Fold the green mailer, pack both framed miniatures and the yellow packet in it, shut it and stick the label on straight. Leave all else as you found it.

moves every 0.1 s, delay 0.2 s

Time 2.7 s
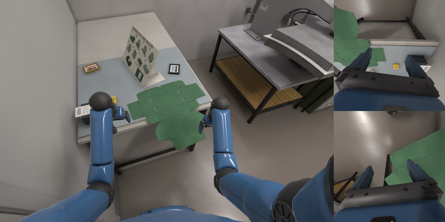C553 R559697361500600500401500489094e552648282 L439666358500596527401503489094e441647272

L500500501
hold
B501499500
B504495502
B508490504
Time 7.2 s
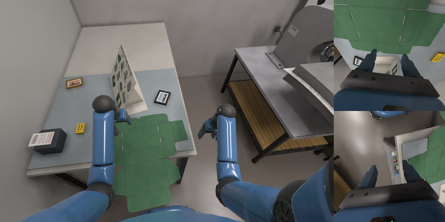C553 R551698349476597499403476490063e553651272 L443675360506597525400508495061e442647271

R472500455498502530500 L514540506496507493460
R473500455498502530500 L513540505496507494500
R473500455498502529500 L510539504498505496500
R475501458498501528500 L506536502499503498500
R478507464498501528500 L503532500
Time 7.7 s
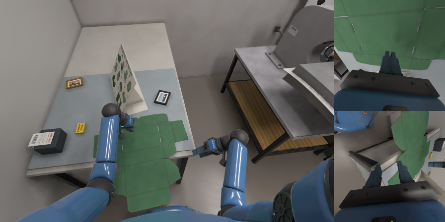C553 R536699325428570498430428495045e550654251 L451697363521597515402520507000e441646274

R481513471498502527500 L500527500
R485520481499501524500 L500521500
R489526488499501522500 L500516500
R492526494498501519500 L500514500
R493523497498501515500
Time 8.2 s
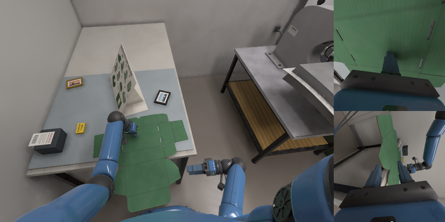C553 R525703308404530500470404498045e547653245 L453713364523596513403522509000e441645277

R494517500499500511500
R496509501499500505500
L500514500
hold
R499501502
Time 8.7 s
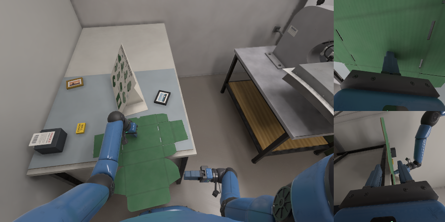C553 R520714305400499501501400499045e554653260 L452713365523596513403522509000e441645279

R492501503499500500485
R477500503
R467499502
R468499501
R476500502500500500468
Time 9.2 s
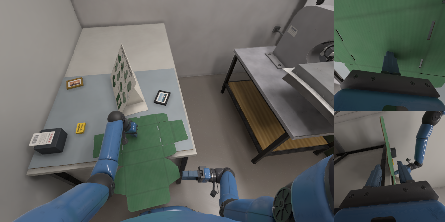C553 R516714305400500501500400500045e552653258 L452713365523596513403522509000e441645279

R488500503
hold
R500501503499501500500
R500496504496501499500
R499486505490500497500
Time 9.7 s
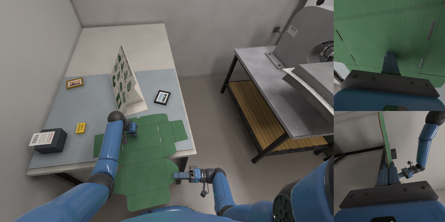C553 R506713305400500501500400499007e550654255 L452713365523596513403522509000e441645279

R499476507484500496500
R498469509480501496500
R498467512481501497500
R497468516486501499500
R496470521492501500500
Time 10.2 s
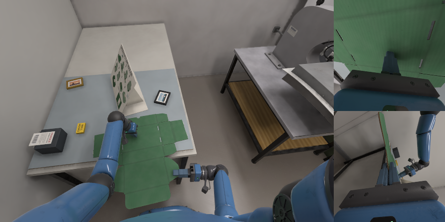C553 R506704307400506500494402521007e547653245 L452713365523596513403522509000e441645279

R494473527497501501500
R492477533500501501500
R490483538500501501500 L501514498499500499500
R488490542500502500500
R487498543499502500500
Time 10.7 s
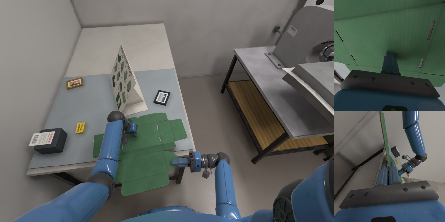C553 R504689316400509498491408539008e547653245 L451713366523596515403521509000e440645280

R488505541498501499500
R489513538498501498500
R490518533498501498500
R492521527
R494519520498501498500
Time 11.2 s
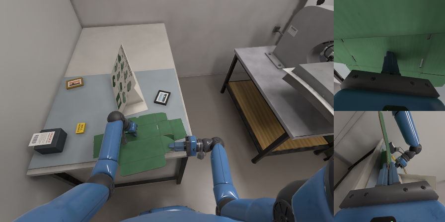C553 R501687334400508499492409541007e550653262 L452713365523596515403522509000e441645279

R496512511
R498504501501500499500
R501498489505501500500
R503495478508501501500
R505495471510500501500
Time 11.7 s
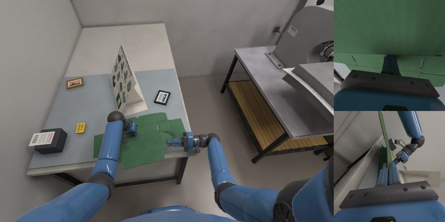C553 R499692341400508499492409541007e551652271 L452713366523596515403522509000e441645279

R505499468510500501500
R504504469509500501500
R503508472508501502500
R503509475507500502500
R501507482505500501534
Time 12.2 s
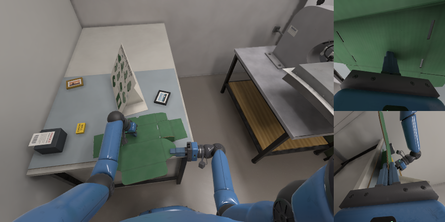C553 R503689325400505501495403525007e549654254 L452713365523596514403522509000e441645279

R499504492503500500500
hold
R498501501
hold
hold
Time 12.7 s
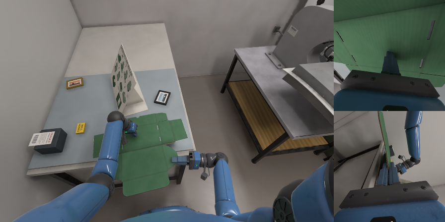C553 R504692317400504502496402517010e548654247 L452713365523596514403522510000e441645279

hold
hold
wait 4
R500502504
hold
hold
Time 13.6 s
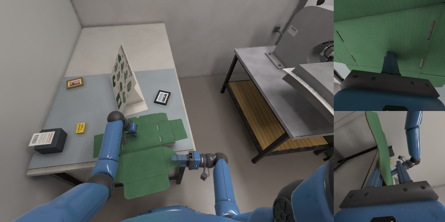C553 R504692317400504501496401517041e549654247 L452713365524596514403522509000e441645279

R500501503
hold
hold
R514503501502500500500
R529505499504499501500
R531504502506498500500
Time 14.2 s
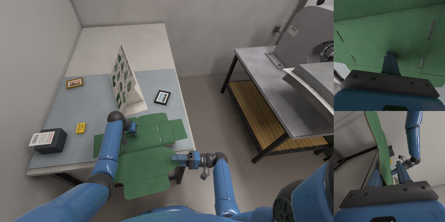C553 R505692317400504501496401516041e549654248 L452713365524596514403522509000e441645279

R526501508508495497500
R517497517513490489500
R509494525518486481500 L502512497
R505492531520485476500 L502503497
R504492534522486475540 L504492495
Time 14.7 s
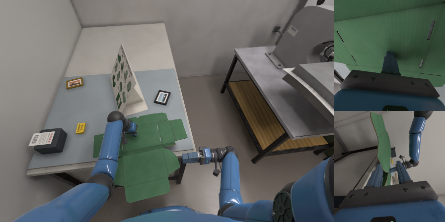C553 R518692321401515492485401497041e551654255 L452713365523596514403522509000e441645279

R502492533523485477540 L514482485500501500500
R500493530522484479540 L525477473500503500500
R496496528521482482540 L531477465500503500500
R491500528519480484540 L531477464500503499500
R485505527515477486537 L529480467500503499500
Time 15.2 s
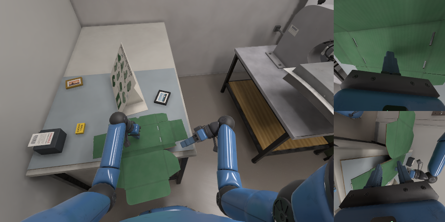C554 R519688337423561481454426451050e553652267 L460706356524596512403522512000e443648270

R481509527512475488500 L527483471500503500500
R480510527509474488500 L523485476499503500500
R480509526507474488500 L518488481
R480509527509477487500 L510493488500501499500
R481509528514479486500
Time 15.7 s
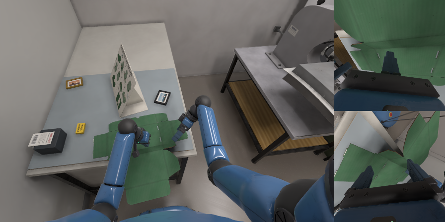C553 R511692352452582469471452417094e547645288 L474696340524596512404522517000e445652256

R481509529518480485500
R481508530519480485500
R480508531519480485500
R482507530518482486500
R489504518511489492500
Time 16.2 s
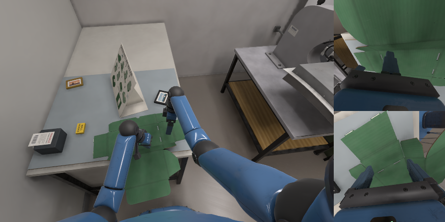C553 R500697369489598482499482402094e534635303 L475695338525596512404523517000e446652254

R496501506504497498500
hold
hold
R501500499
hold
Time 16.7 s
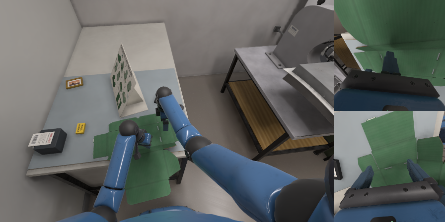C553 R496698375500600495512495401094e527631305 L475695338525596512404523517000e446652254

B502501501
B507503505
B515506511
B522509516
B527512519
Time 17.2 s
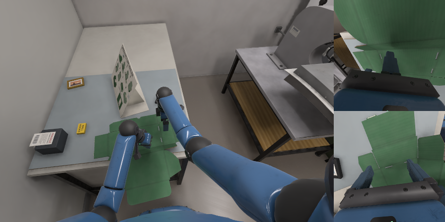C553 R496698376500600495511495401094e527632305 L475694338525596512404523517000e445652254

B528513520
B526512519
B521509516
B515506512
B507503506
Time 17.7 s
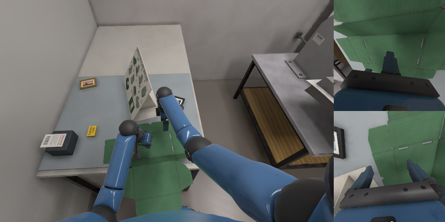C554 R497699374500600494511494401094e527632303 L475695337525596511404523517000e446652252

R503498497
hold
L501499499
hold
hold
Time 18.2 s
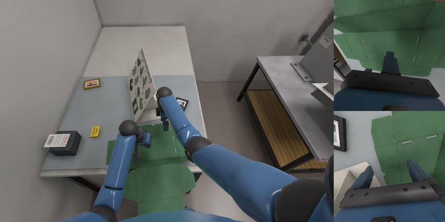C553 R496698375500600495511495401094e526632305 L475695338525596512404523517000e445652254

hold
hold
hold
hold
R495512499 L498517501
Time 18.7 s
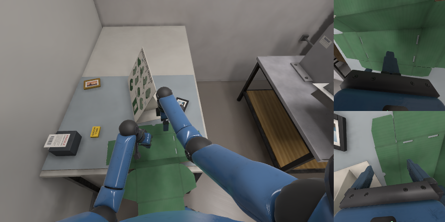C554 R496698375500600495511495401094e527632304 L475695338525596511404523517000e446652253

R489525500 L495535503
R487528500 L495541502
R489524501 L497537501
R494514500500499500500 L499531500
R498503499 L500523499500499501500
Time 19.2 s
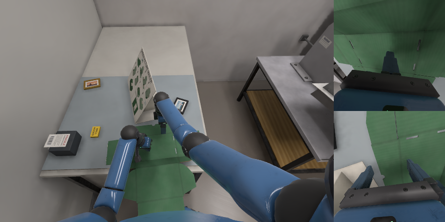C553 R492708375500600494511494401094e524629307 L474709339525596511404523517000e445652253

R500499499501500500500 L500515499
hold
L500516499499500500500
hold
R500502503
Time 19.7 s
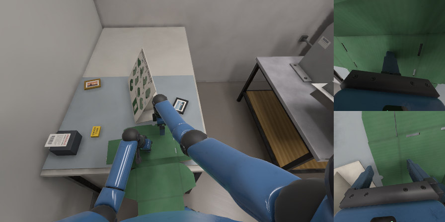C553 R491710376500600496512496401094e522627311 L473713341525596512404522517000e445652256

R501502502
R507504503
R513507504
R514507505
R512506504
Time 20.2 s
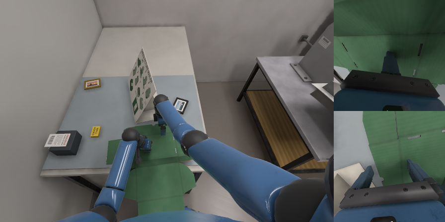C553 R493711376501600495512495401094e523627310 L474713341525596512404523517000e445652256

R507507501498500500500
R503508497497500499500
R501506495497500499500
R500503494
R501504491498500500500
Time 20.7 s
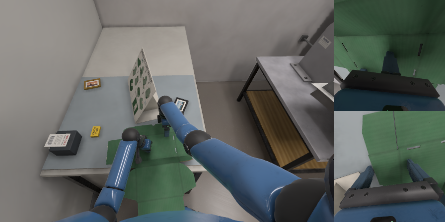C553 R498714375501600493512493401094e525628311 L473713340525596512404523517000e445652256

R501504488
R501503487
R500501489
R499498491495499500500
R499496492494499500500 L501515501
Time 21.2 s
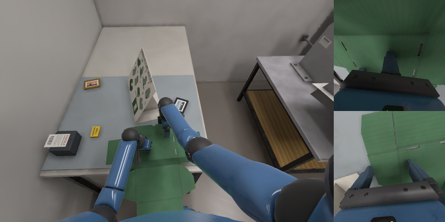C553 R498713372501600495511495401094e527632305 L473713339525596510404523517000e445652255

R499495492493499499500
R499494491492499499500
R499494491
R499494490
R499493489
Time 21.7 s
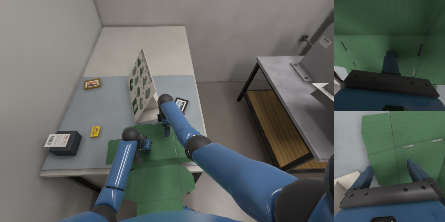C553 R498709372501600490510490401094e527631307 L473713339525596510404523517000e445652255

R499492489498498501500
R499497490
R499502493
hold
hold
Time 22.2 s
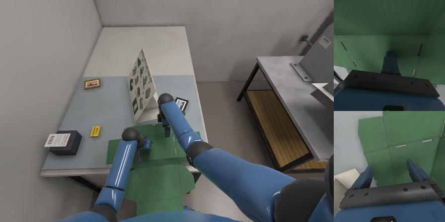C553 R498705369501599489511489401094e528635303 L473713340525596511404523517000e445652256

hold
hold
hold
R500502503
hold
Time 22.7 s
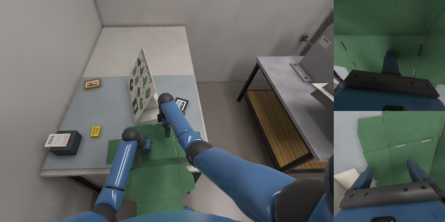C553 R498705369501599488512488401094e528634304 L473713340525596511404523517000e445652256

hold
hold
R488503514503502500500
R478506524507503500500
R483511519
R494517508
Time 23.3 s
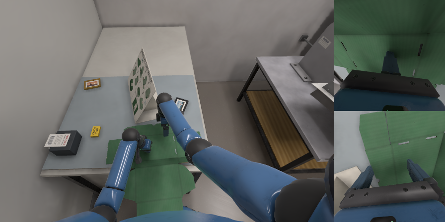C553 R495705372501600492510492401094e527633305 L473713340525596512404523517000e445652256

R499518504
R500516503
R500512500499500500500
R501510497497500500500
R501507495
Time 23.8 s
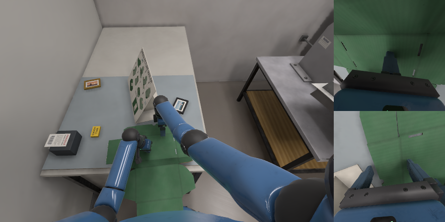C553 R492712375501600495509494401094e523627311 L473713340525596511404523517000e445652256

R501504493498500500500
R501505490
R502505488
R502503488
R501502488
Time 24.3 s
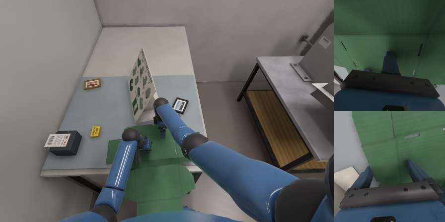C553 R492714372500600494509494401094e524629308 L473713340525596511404523517000e445652255

R501500489
R501498490494499499500
R501497490492499499500
R501496490491500499500
R501496490
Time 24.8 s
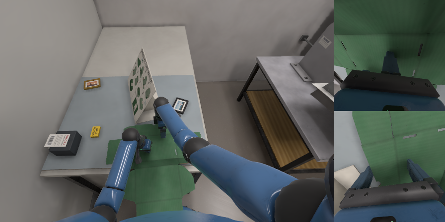C553 R493711371501600493509493401094e525632305 L473713339525596510404523517000e445652255

R501496490
R501495490497499500500
R501494490498499500500
R501497491
R501502494497500500500
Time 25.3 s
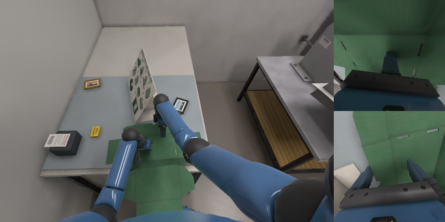C553 R493706369501600490509490401094e525632305 L473713340525596511404523517000e445652255

hold
hold
R504497493499500503500
R508490488502500507500
R513488483504500509500
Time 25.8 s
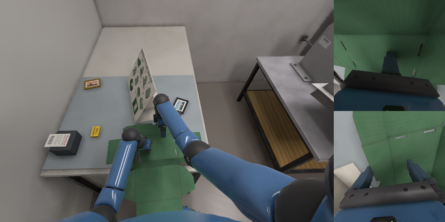C553 R493704368500600491509491401094e526634303 L474713340525596511404523517000e445652255

R514489480504500509500
R515493477502501509500
R515498476501501510500
R513504476501500510500
R509509476501499510500
